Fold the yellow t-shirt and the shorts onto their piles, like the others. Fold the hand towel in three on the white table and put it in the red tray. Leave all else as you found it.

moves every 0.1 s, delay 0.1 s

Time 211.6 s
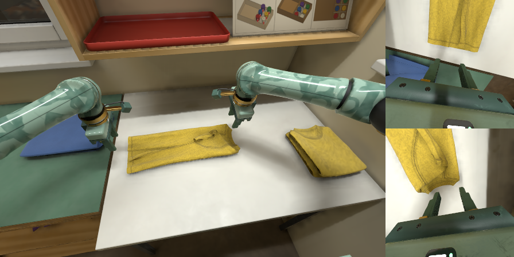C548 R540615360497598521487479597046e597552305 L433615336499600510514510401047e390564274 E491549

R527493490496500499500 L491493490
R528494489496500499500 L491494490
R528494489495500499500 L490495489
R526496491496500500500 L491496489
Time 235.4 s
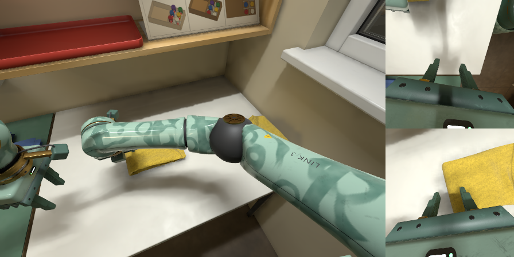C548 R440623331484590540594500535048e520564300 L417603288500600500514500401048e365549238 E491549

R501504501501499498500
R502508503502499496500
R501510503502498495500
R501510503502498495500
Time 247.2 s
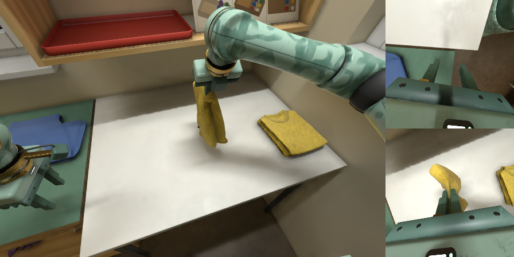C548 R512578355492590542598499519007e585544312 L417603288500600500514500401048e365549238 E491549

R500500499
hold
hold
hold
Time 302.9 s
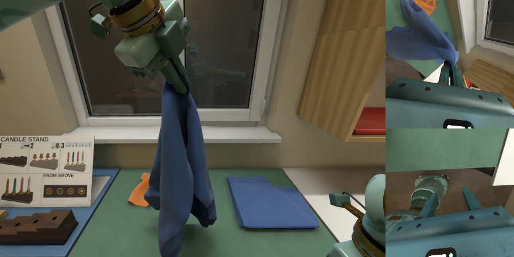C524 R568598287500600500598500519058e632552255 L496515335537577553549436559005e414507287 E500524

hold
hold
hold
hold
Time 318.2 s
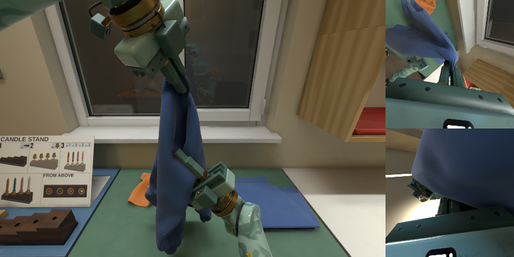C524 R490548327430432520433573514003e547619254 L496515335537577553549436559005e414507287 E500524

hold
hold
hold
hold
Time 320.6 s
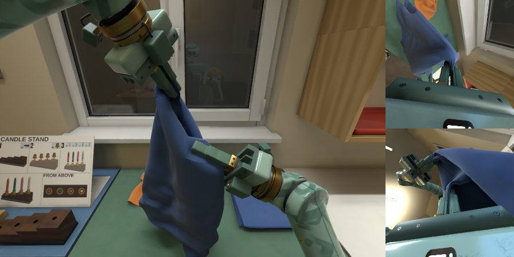C524 R500540320410464524483580557003e575613265 L491518337537577553549436559005e410510287 E500524

R507491498510507487500e516486512 L495501500
R507491498510507488500e517484514 L495502499
R507491499510505488500e518482515 L495503499
R507490499510503487500 L495503499
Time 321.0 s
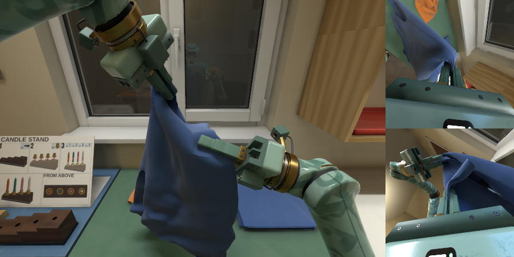C524 R503536319407477530504573568003e583607271 L489519337537576553549436559005e408511287 E500524

R506490499511502487500 L495502499
R506490498510502487500 L495502499
R506490499510501487500 L495502499
R506490499511501486500 L494502499
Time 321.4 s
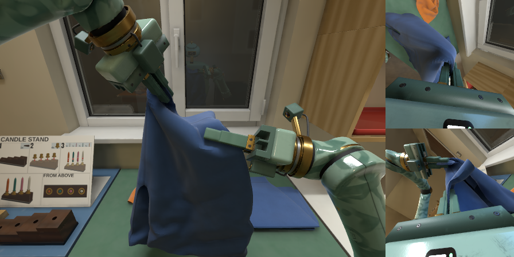C524 R506532319405490531519559578003e590597277 L487521337537577553549436559005e406512287 E500524

R506490499511501486500 L494503499
R506489498511501487500 L494503499
R506489499511501487500 L494503499
R507489499511501486500e509473511 L494503500
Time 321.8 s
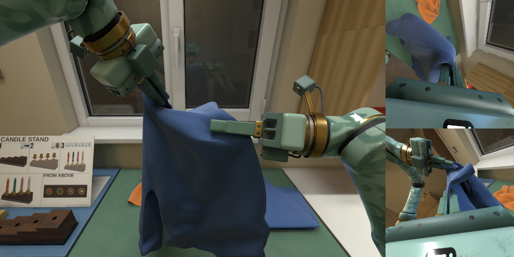C524 R509528319405506532532539587003e598583284 L484523337537577553549436559005e403514286 E500524

R507489499510501486500 L494503500
R506488499510502486500 L493503500
R506487499511502487500 L492503500
R506488499510501488500 L492503501
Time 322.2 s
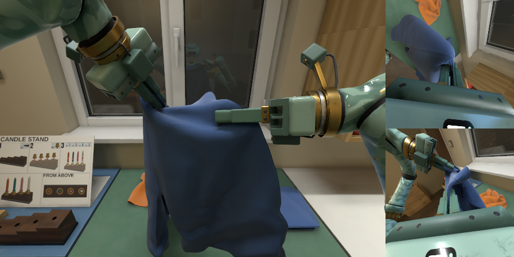C524 R510524319408518535539521590003e600574287 L483524337538576552549436559005e401515286 E500524

R507489499508501490500 L492503502
R507491498506501492500 L492503502
R507493497505500495500 L492502502
R507494497 L492502503501498503500
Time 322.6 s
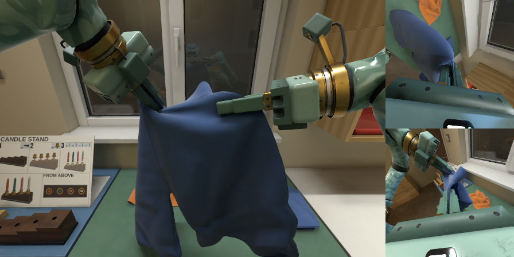C524 R511520320412528540542502591003e601563290 L482525336540576552549435559005e400517285 E500524

hold
R506496498500501500500
R506496497
hold
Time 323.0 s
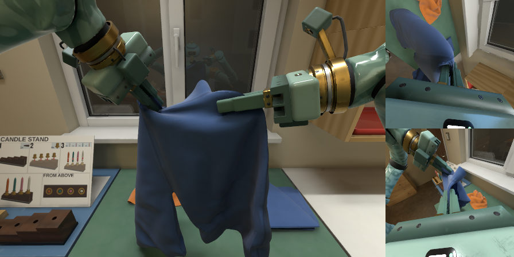C524 R511520320413528540542501591003e601563290 L482525336539576552548435559005e399516285 E500524

L493501503
R506496497 L494502503501499503510
R505496497 L496502503501499503507
R503497497501500500500 L499501502501499502512
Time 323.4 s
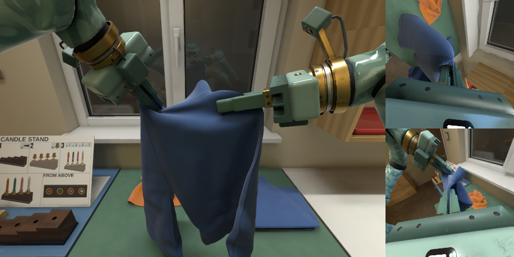C524 R511520320413528540542500591003e601562290 L481525336539576552549435559013e399517285 E500524

R499499498 L504500500
R498499499 L503500499500499501511
R498499499501500501500
L499498499500500501506
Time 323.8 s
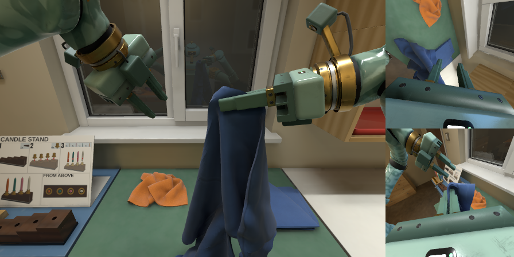C524 R512519319413528540542500591003e602562290 L482526337537577553549436559036e400516285 E500524

R499498500 L498496498
R500497500 L497494496500500500506
R500497500 L494492495
R501497500 L491489494500500500506
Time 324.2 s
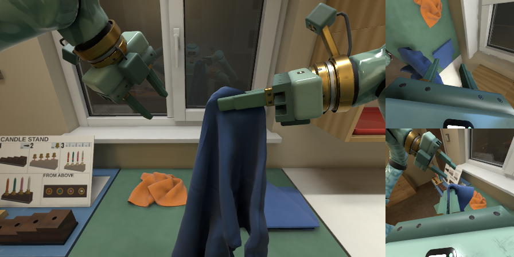C524 R511519320413527541542499591003e602562290 L481524336537577553549436559048e400515284 E500524

R501496501 L489487493
R502495501 L488485492500500500506
R502495501 L486483491
R503495500 L486485492
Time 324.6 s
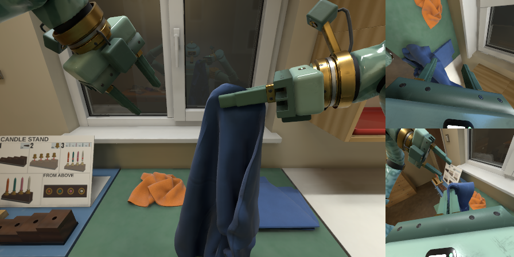C524 R512518320413527541542499591003e602561290 L477519334537577553549436559060e398513282 E500524

L491491495
R501498500 L497497498
hold
hold
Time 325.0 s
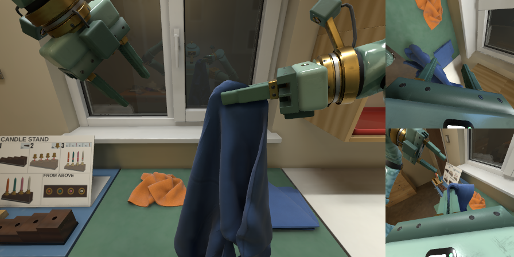C524 R513517321413527541542499591003e602561290 L473515332537577553549436559060e396512280 E500524

hold
R499498500 L496501497500500498500
R499496501 L490503496499500495500
R497494502 L482506494498499492500
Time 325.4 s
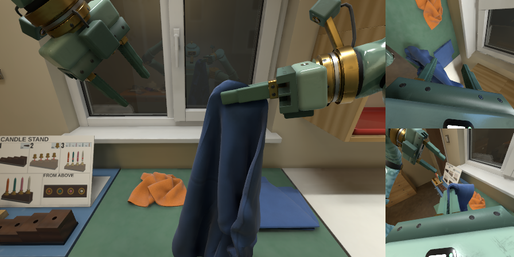C524 R512517321413527541542499591003e601560290 L472516331538576552548435559060e393514278 E500524

R496493503 L477509492497498490500
R497492505 L473511490496498488500
R497490505 L472513490495498486500
R497490505 L472515491495498486500
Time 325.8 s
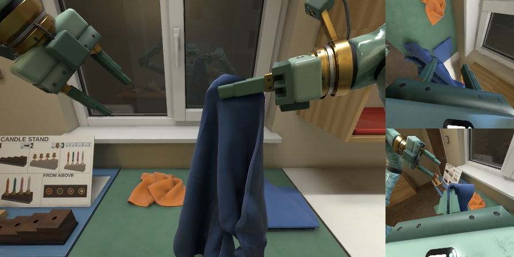C524 R511514323413528540542499591003e600557292 L462520328549572550536431564060e381523271 E500524

R496491505 L473515491495498486500
R496492505e491495505 L477515491495498486500
R497492505e491495505 L480516492495498485500
R497491504500501500500 L483517493495498485500
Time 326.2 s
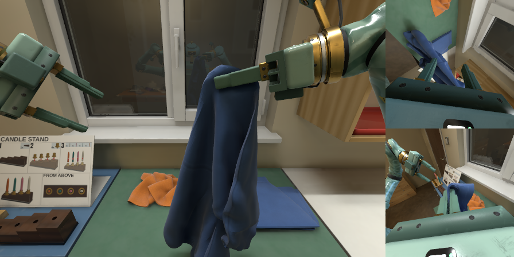C524 R510511325413528540542499591003e597556294 L452526325560564547521430569060e372532262 E500524

R497492504 L487517494494498486500
R497492504 L490518495492498487500
R497493503 L493519496489497488500
R497493503 L494521496488497489500
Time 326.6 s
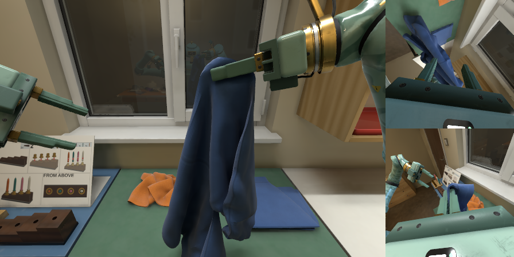C524 R508508327413528541543500591003e595553295 L446533323571555544504434575060e366540252 E500524

R497493503 L494522495488497489500
R497493503 L494522496488497489500
R497493503500500500500 L494523496487497488500
R497494503 L495524496487497489500
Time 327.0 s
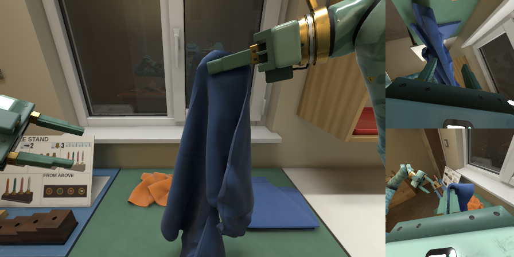C524 R507505329413528541543500591003e593550296 L444543322578549538490449586060e364544245 E500524

R497494503 L496524496488497489500
R497494502 L497525497488497489500
R497494502 L497526497488497489500
R497495502 L497527498487497489500
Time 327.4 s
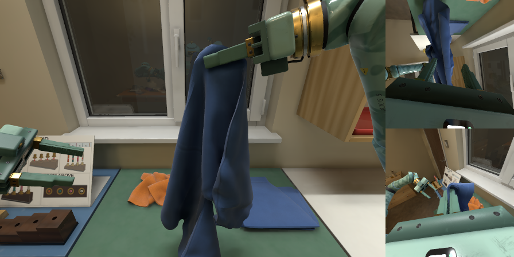C524 R505503330413528541542500591003e591548297 L442553320584542533479469593060e362546239 E500524

R498495502 L498526498488497489500
R498496501 L499520498491497492500
R499497500 L500513498494498495500
L501509499496499497500
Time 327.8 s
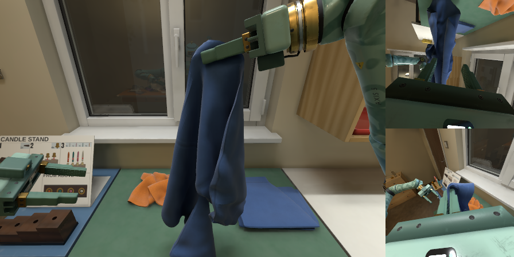C524 R504501332413528541542500591003e590547298 L441565320589534531471490595060e362548237 E500524

R500498500e500500499 L500509499496499497500e500510501
R499497500e497500501 L500510499496499496500e501514500
L499513499495499495500e501516500
R499498500 L499511499496499496500e501514500
